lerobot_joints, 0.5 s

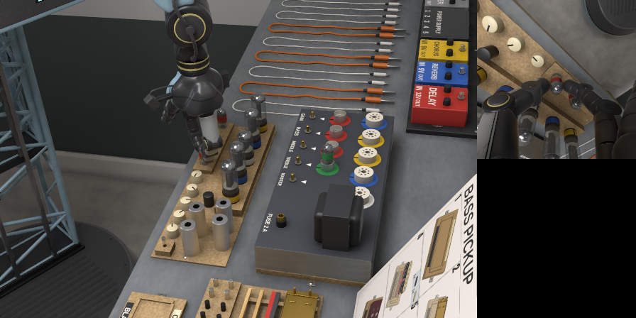R joints -8 45 17 120 -36 20 -108, 567 206 42, 0 0 -100, -95 30 0, 20, tips 0 -22 176, 30 121 160, 0 20 178, -30 125 157. Torso joints 666. Camera 1507 -495 867, -62 52 -59, 68 73 -7
{"j1.pos": -7.7, "j2.pos": 44.8, "j3.pos": 17.1, "j4.pos": 120.0, "j5.pos": -36.2, "j6.pos": 20.2, "j7.pos": -108.3, "grip.pos": 13, "thumb_x.pos": 0.0, "thumb_y.pos": -22.4, "thumb_z.pos": 175.6, "index_x.pos": 30.3, "index_y.pos": 121.0, "index_z.pos": 160.3, "middle_x.pos": 0.0, "middle_y.pos": 20.4, "middle_z.pos": 177.9, "ring_x.pos": -30.3, "ring_y.pos": 124.7, "ring_z.pos": 156.5, "t1.pos": 666.0}

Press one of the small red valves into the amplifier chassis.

{"j1.pos": -5.9, "j2.pos": 42.4, "j3.pos": 19.3, "j4.pos": 120.5, "j5.pos": -35.0, "j6.pos": 22.6, "j7.pos": -109.5, "grip.pos": 1, "thumb_x.pos": 0.0, "thumb_y.pos": -15.4, "thumb_z.pos": 173.5, "index_x.pos": 30.3, "index_y.pos": 110.1, "index_z.pos": 168.7, "middle_x.pos": 0.0, "middle_y.pos": 8.4, "middle_z.pos": 173.8, "ring_x.pos": -30.3, "ring_y.pos": 111.2, "ring_z.pos": 167.6, "t1.pos": 666.2}
